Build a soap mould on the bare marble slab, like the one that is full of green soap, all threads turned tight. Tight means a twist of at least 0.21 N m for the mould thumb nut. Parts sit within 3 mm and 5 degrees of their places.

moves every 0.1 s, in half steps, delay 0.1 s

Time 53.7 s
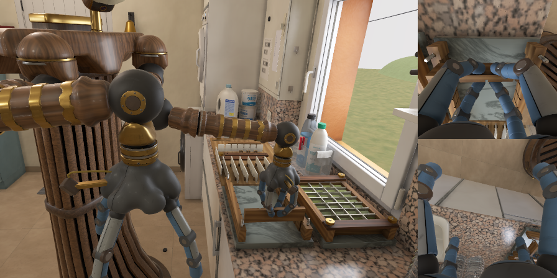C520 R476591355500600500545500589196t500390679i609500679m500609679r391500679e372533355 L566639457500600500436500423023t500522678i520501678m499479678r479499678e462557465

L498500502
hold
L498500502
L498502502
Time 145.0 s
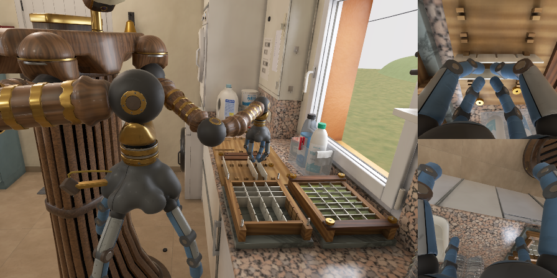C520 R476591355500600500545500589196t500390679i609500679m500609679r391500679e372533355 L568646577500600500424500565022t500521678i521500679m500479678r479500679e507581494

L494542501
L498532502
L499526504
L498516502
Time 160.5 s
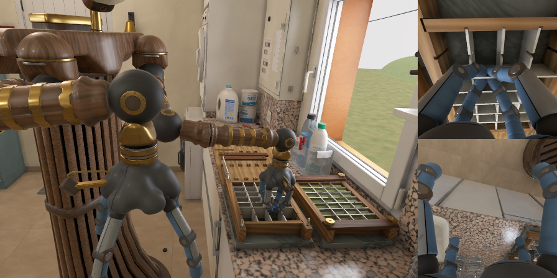C520 R476591355500600500545500589196t500390679i609500679m500609679r391500679e372533355 L570652479497600499434497425007t500513678i513500678m499487678r487500678e469568469

Lm503507496r507505496
Lt500496497i495497497m502505497r505503497
Lt500499499i498499499m501502499r502501499
L499498504t500501500i501500500m500499500r499500500
Lt500501500i501500500m500499500r498500500
Lt500502500i502499500m500498500r498500500
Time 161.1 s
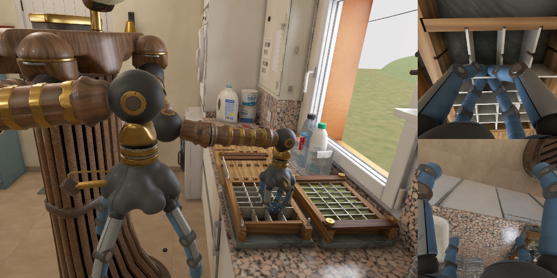C520 R476591355500600500545500589196t500390679i609500679m500609679r391500679e372533355 L570652480497600499434497425010t500515678i514501679m499486678r486499678e469568469

Lt500502500i503499500m500497500r497500500
Lt500502500m500497500r496501500
Lt500502500i503499500m500497500
Lt500502500i501499500m501497501r496501501
Li501499500m501496501r496501502
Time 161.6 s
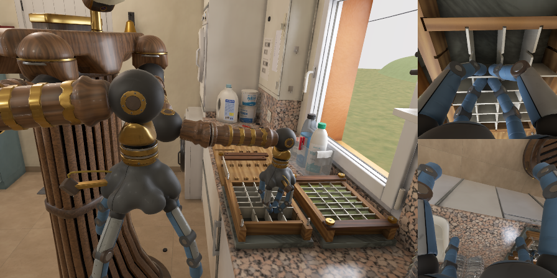C520 R476591355500600500545500589196t500390679i609500679m500609679r391500679e372533355 L571652480497600499434497425013t500517678i517501678m499484677r485499677e469568469

L497494503r496501502
L497476503t500502501
L496456509500502500500r496501502
L488450538500512500500i501500500m500501500r500500501
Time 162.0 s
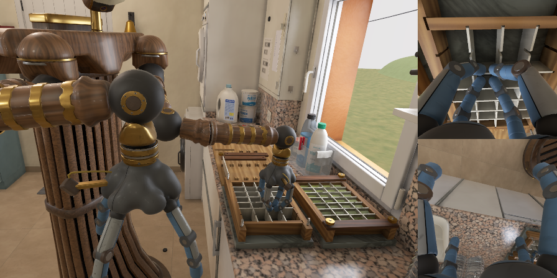C520 R476591355500600500545500589196t500390679i609500679m500609679r391500679e372533355 L570648480497600499434497425018t500518678i517500678m500481678r481500678e469567468

L475456569500524500500e493488495
L466472594500538500500m500501500r501500500e493498497
L462486605500550500500e494516501
L461494609502554500500e499524504
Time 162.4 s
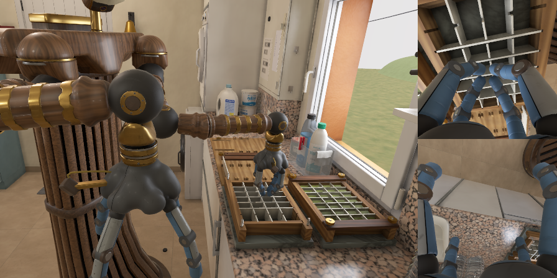C520 R476591355500600500545500589196t500390679i609500679m500609679r391500679e372533355 L565641495498600499419498441018t500519679i518500678m500482678r482500679e466564467

L463496609502554500500e503522505
L462496611502554500500
L460494612500554500500
L460494612500554500500
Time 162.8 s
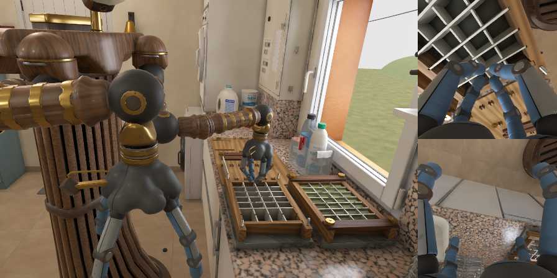C520 R476591355500600500545500589196t500390679i609500679m500609679r391500679e372533355 L557639519499600500402499479018t500519679i518500678m500481678r482500679e466569468

L462494611502554502500
L461496609502556502500e531532520
L461496609500556500500
L461494609500554500500
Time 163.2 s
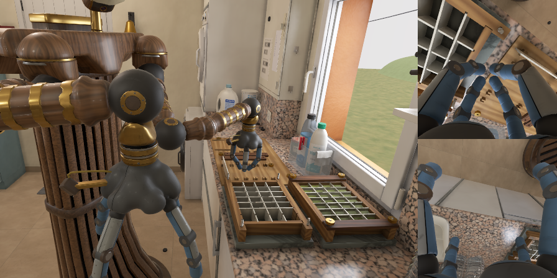C520 R476591355500600500545500589196t500390679i609500679m500609679r391500679e372533355 L548638542500600500402500520018t500519679i518500678m500481678r482500679e472577472

L461494609502552500500e551530534
L462496605500550500500e559496525
L465496596500546500500e567468524
L472496576502532502500e555458516
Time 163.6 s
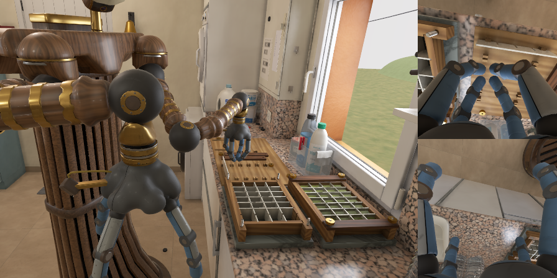C520 R476591355500600500545500589196t500390679i609500679m500609679r391500679e372533355 L540637565500600499417501556018t500519679i518500678m500481678r482500679e484581478

L479496554502516502500e538476514
L490496529
hold
L498500502
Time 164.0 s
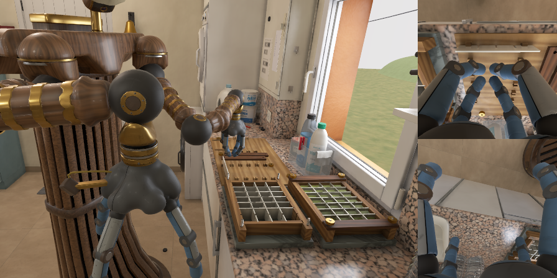C520 R476591355500600500545500589196t500390679i609500679m500609679r391500679e372533355 L537637575500600500424500565018t500519679i518500678m500481678r482500679e494575482

hold
hold
hold
L488518503t500502500i503500500m500498500r497500500
L476536501
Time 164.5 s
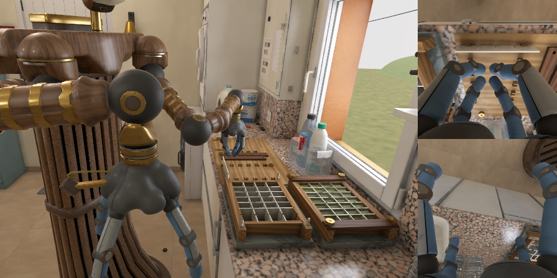C520 R476591355500600500545500589196t500390679i609500679m500609679r391500679e372533355 L537637575500600500424500565018t500519679i518500678m500481678r482500679e493576482

L471554500r498500500
L476564501i501500501m500499501e472530496
L486558503
L497546503
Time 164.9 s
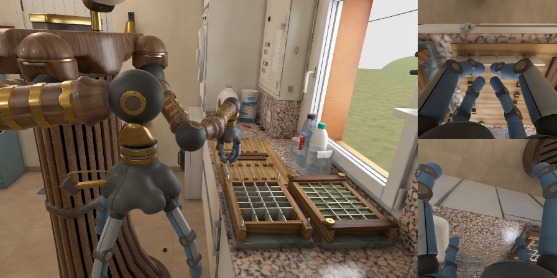C520 R476591355500600500545500589196t500390679i609500679m500609679r391500679e372533355 L532648574500600500424500565022t500521679i521500678m500480678r479500679e488582481

L498536502
L498526502
L498514502
hold
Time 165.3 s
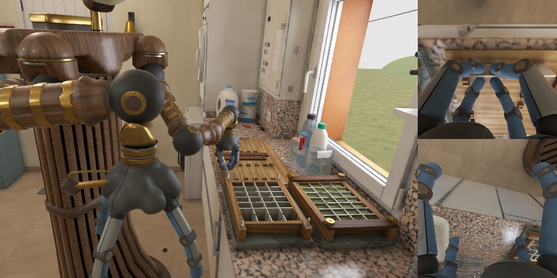C520 R476591355500600500545500589196t500390679i609500679m500609679r391500679e372533355 L531656574500600500424500565022t500521679i521500679m500479679r479500679e486586482

hold
hold
Lt500495500i494500500m500506500r505500500
hold
Lt500495500i494500499m500506499r505500500
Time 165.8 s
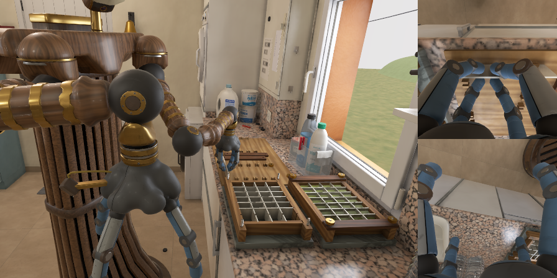C520 R476591355500600500545500589196t500390679i609500679m500609679r391500679e372533355 L531657574500600500424500565020t500520679i520500679m500480679r480500679e486586482

Lt500495500i493500499m500507499r506500500
Lt500495500r505500500
Lt500500499i499500499m501501499r501500499
Lt500497497i495499496m501505496r506501496
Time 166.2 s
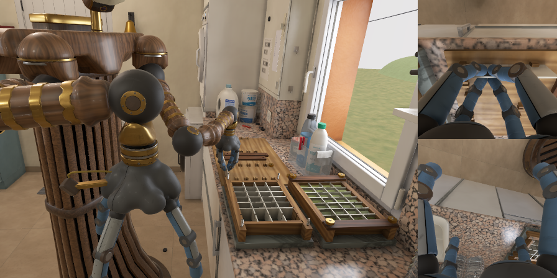C520 R476591355500600500545500589196t500390679i609500679m500609679r391500679e372533355 L531657574500600500424500565009t500514679i514501680m499486680r485500680e486586482

Lt500494496i491499494m501510494r510501494
L499490504t500494497m501509495r509501495
L498472502i492499496
L504450491500502500500e499470486
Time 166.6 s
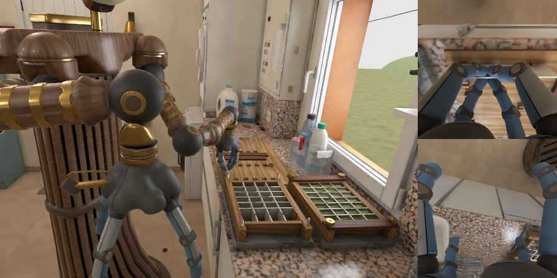C520 R476591355500600500545500589196t500390679i609500679m500609679r391500679e372533355 L531656574500600500424500565007t500514678i513501678m499487678r486500678e486586482

L514430472500508500500e493456479
L525422447500516500500e477450470
L534428425500524500500
L536444408500532500500
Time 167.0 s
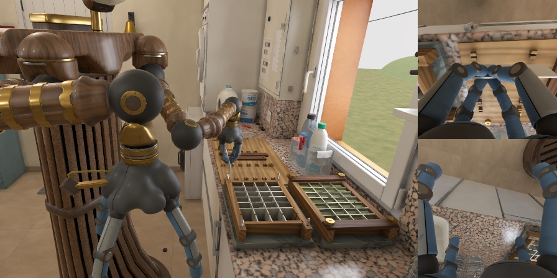C520 R476591355500600500545500589196t500390679i609500679m500609679r391500679e372533355 L534642568500600500428500569007t500514678i513501678m499487678r486500678e484578477

L537462399498542500500
L533478394498550500500
L528490391500552500500e435494478
L526496387500554500500e438492479
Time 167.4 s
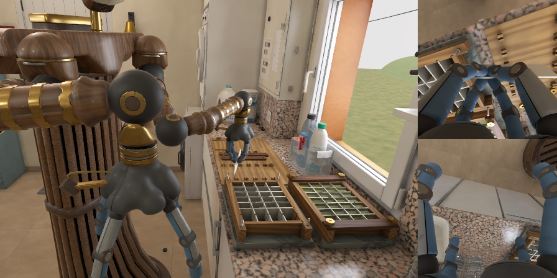C520 R476591355500600500545500589196t500390679i609500679m500609679r391500679e372533355 L542633546500600500452500588007t500514678i513501678m499487678r487500678e472573471

L526498387498554500500e447494483
L526498387498552498500e452500488
L526498387498552498500e463498492
L526500389498552498500e472498494
